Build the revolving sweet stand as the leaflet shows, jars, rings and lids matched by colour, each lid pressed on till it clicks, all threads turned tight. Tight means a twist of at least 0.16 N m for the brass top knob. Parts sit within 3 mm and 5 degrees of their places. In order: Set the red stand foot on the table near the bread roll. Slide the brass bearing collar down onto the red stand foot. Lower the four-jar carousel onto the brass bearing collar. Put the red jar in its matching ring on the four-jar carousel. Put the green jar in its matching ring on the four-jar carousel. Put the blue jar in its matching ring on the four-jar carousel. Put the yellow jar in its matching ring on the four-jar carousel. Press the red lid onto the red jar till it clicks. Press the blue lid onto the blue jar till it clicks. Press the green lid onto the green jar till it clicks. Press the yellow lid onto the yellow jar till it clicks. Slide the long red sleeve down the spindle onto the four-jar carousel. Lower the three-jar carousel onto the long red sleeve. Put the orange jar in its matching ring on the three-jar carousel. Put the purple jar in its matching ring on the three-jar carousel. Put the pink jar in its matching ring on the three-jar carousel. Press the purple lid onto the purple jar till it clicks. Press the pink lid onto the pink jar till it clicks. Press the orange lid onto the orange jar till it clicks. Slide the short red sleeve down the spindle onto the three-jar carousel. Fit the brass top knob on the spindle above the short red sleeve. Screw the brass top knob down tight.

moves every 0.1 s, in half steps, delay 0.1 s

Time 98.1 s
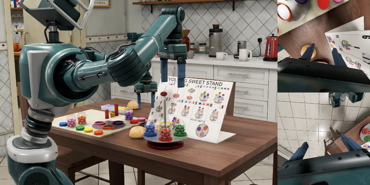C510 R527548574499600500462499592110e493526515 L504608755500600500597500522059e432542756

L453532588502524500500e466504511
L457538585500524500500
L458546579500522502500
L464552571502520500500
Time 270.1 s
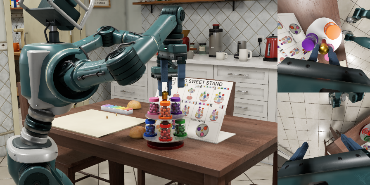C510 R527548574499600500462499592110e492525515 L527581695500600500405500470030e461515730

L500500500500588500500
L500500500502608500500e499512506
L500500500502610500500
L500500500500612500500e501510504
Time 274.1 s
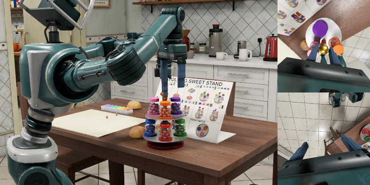C510 R527548574499600500462499592110e492525515 L527581695500600500507500400039e463529733

hold
L500498500
L500484500
L500464500
L498440498
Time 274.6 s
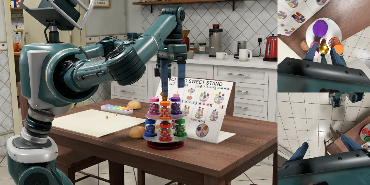C510 R527548574499600500462499592110e492525515 L527580696500600500506500400045e463528733

L493424495
L479424486e489460498
L464434477500500500524e484462503
L446448467e480470510
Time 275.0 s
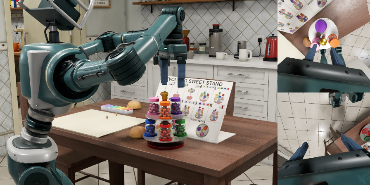C510 R527548574499600500462499592110e492525515 L525565694500600500506500400045e462522732

L432460459e475476516
L427470456e477480515
L432476459e480484512
L446484469e487488507
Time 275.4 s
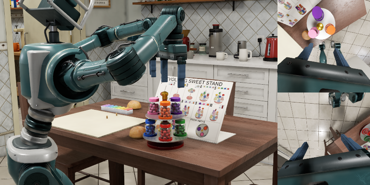C510 R527548574499600500462499592110e492525515 L511556686500600501506501400069e457516735

L465490479e493492504
L483496489
L495498497
L500500500498500500500
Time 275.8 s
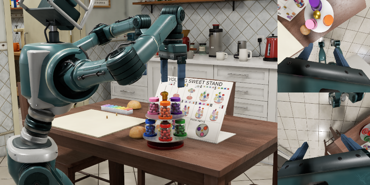C510 R527548574499600500462499592110e492525515 L503554681500600501506501400069e455514736

hold
hold
hold
hold
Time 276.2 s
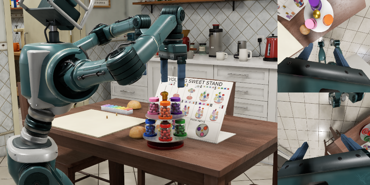C510 R527548574499600500462499592110e492525515 L503554681500600500506500400069e455514736

hold
hold
hold
hold
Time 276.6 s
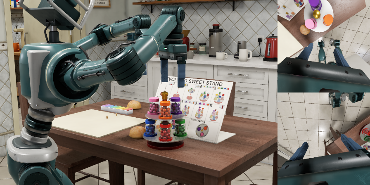C510 R527548574499600500462499592110e492525515 L503554681500600500506500400069e455514736

hold
hold
hold
hold
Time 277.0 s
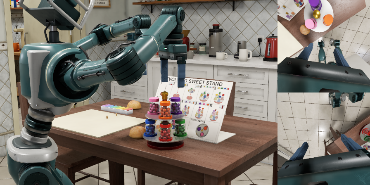C510 R527548574499600500462499592110e492525515 L503554681500600500506500400069e455514736

done
